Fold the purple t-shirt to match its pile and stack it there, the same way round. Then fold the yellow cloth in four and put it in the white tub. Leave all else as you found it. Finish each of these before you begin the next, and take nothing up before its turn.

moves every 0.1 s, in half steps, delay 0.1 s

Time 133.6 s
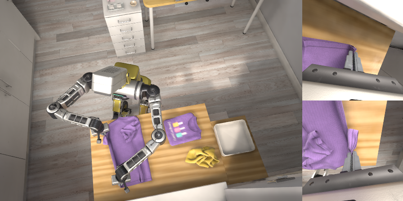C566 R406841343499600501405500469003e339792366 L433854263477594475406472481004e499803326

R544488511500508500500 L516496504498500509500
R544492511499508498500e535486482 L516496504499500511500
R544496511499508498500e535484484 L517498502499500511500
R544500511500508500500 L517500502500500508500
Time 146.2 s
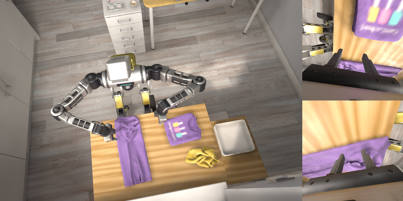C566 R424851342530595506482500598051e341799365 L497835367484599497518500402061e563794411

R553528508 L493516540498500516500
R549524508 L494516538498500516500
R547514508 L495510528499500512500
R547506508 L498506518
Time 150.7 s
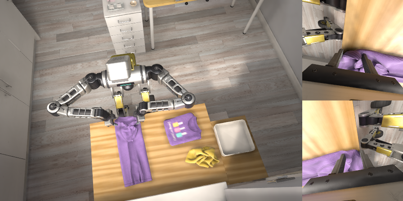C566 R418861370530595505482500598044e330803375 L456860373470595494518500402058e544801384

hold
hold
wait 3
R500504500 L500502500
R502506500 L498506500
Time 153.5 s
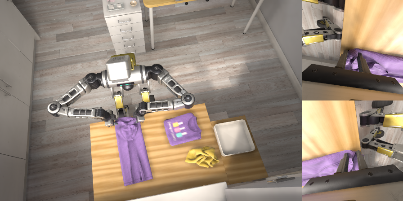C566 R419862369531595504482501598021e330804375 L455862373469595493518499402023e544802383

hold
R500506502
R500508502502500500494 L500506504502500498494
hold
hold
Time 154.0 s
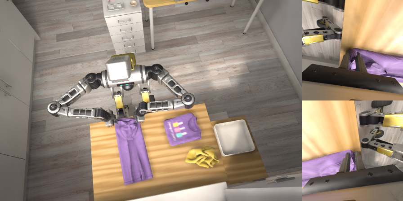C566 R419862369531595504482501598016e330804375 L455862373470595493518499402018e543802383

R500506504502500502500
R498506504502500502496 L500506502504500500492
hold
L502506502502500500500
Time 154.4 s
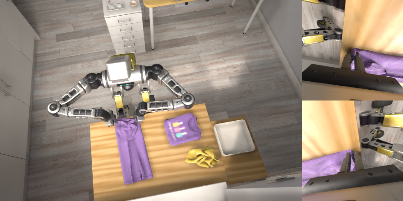C566 R419862370531595504482501598012e330804375 L455862373470595494518500402012e543802383

R500508502
R500506502502500500494 L502506502502500500494
R500506502502500500494 L500506502502500500494
hold
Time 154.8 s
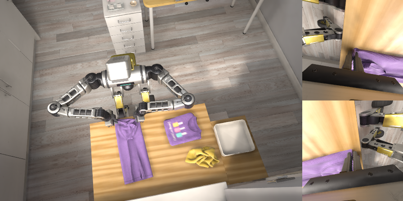C566 R419862370531595504482501598005e330804375 L455861373469595494518500402006e544802383

L502506500
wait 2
L502504500500500498500
hold
L500506500
hold
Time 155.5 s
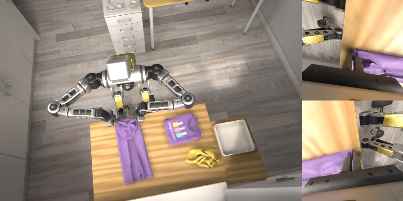C566 R419862370531595504482501598005e330804375 L455862373469595494518499402006e544802383

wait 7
L502504500
hold
L500506500
hold
hold
L502504500
hold
hold
L500506500
hold
hold
L502504500
hold
hold
hold
hold
hold
L500506500
hold
L502504500
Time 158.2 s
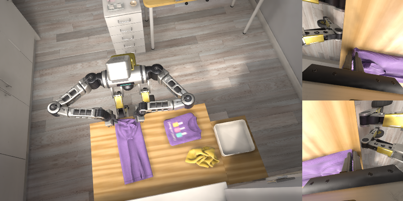C566 R419862370531595504482501598005e330804375 L455861373469595494518499402006e543802383

R498508502
hold
hold
R498506502 L500506500
hold
hold
R500508502 L502504500
hold
R498506502
L500506500
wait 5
L502504502
hold
hold
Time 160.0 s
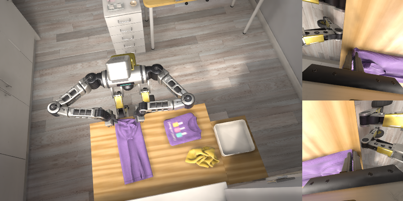C566 R419862370531595504482501598005e330804375 L455861373469595494518499402006e544802383

R500500502 L500498498
R500490500 L500490496
R500478498 L503478494
R498468498502500502500 L503466492
R500460496 L501458492
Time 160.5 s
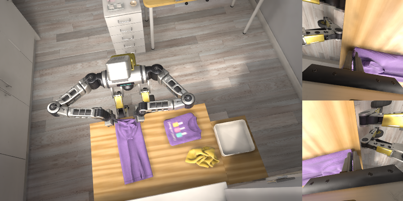C566 R419857369530595505482500598005e330802375 L456857372470595494518500402006e544800384

R500454496 L501454492502500500500
R500450496 L501452492
R500450498 L501452492
R500452498502500500500 L501452494
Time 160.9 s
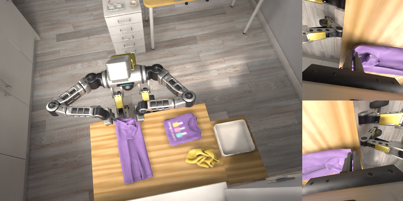C566 R419847369530595506482500598005e331798375 L456846370469595495518501402006e544795384

R500452498 L502452498
R502452500 L500452498
R500452502e506476501 L500450498
R500452500e504472502 L500450500e497470506
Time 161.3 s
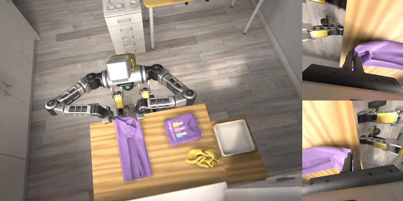C566 R419837369530595506482499598005e332793375 L456837370469595495518501402006e544790385

R500452500 L500452500
R500452500 L500452500
R500452502 L502452500
R500452502 L502452502
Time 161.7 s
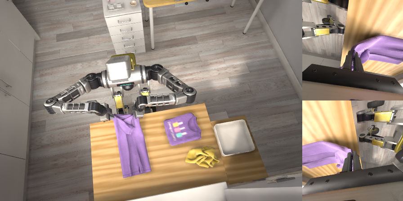C566 R419826369530595506482499598005e333789375 L456826370469595495518501402006e543784386

R500454502 L500456502
R500462502 L500462502
R500470502 L500468502
R502476502 L500476502
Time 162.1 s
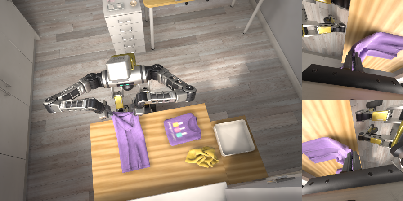C566 R419817369530595506482499598005e334785375 L456817370470595495518501402006e542781387

R500484502 L500484500
R500492500 L500492500
R500498500
hold
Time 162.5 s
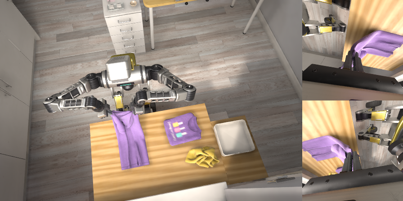C566 R419814369530595506482499598005e334784375 L456814371470595495518501402006e541780387

hold
hold
hold
hold
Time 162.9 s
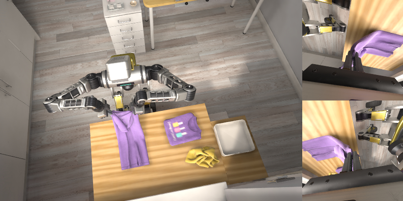C566 R419814370530595506482499598005e334784375 L456814371470595495518501402006e541780387

hold
hold
hold
hold
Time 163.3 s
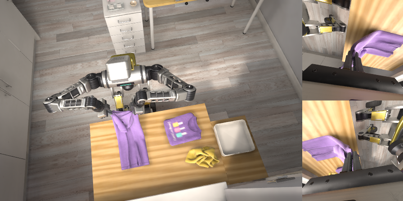C566 R419814370530595506482499598005e334784375 L456814371470595495518501402006e542780387

hold
hold
B508500500
B522500500
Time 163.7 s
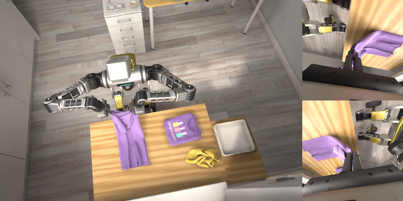C566 R419814368530595506482499598005e334784374 L457814369470595495518500402006e542780386

B535500500
B541500500
B537500500
B523500500
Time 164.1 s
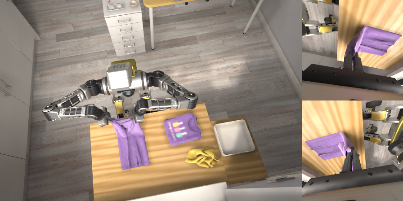C566 R421814351530595506482499598005e336784358 L459814352470595495518501402006e544780370

hold
hold
hold
hold
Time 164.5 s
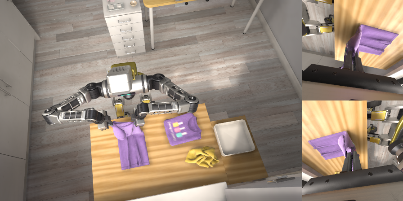C566 R421814351530595506482499598005e337784356 L459814352470595495518501402006e544780369

hold
hold
hold
hold
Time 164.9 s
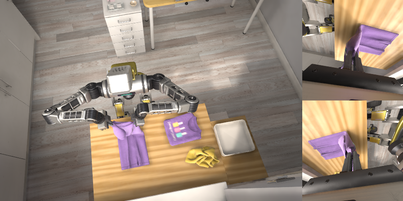C566 R421814351530595506482499598005e337784356 L459814352470595495518501402006e544780369

hold
hold
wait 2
R501500494 L500502496
R503500488 L503502492
